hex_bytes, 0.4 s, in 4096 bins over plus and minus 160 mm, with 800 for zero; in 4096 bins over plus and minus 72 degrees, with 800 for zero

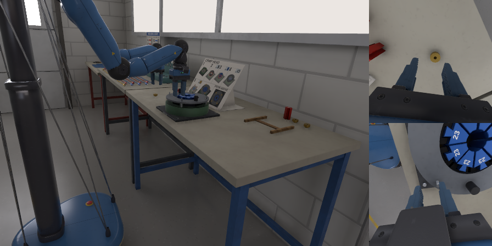R -17 271 1185, 0 100 0, 86 0 50, 35. L -179 303 1628, 0 100 -1, -93 0 36, 48. Base. Camera 402, 1 34 94, 100 -4 0

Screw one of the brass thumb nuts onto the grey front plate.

800800800800800800A1F7868A28467FE7FC73A7C2800800800
